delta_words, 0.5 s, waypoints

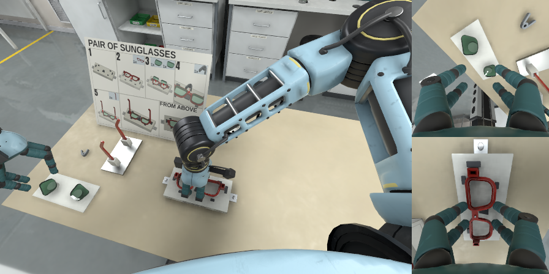R -21 488 185, 0 100 0, -24 0 -97, 41, tips 19 -29 131, 19 29 131, -19 29 131, -19 -29 131. L -438 432 188, 18 97 -19, 71 0 71, 48, tips 19 32 131, 19 -32 131, -19 -32 131, -19 32 131. Base. Camera 534, 0 81 58, 100 0 0

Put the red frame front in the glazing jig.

R right 2 down 10 tipaway 0 close 15t500502499i500498500m500498500r500502500 L open 1t500500500i500500500m500500500r500500499 B500500500
